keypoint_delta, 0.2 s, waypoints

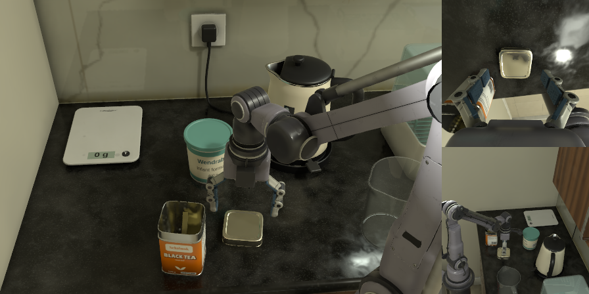R 50 654 615, 0 100 0, 99 0 -10, 100. Camera 714, 1 63 77, 100 -1 0

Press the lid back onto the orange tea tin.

R500542499500500500500500500
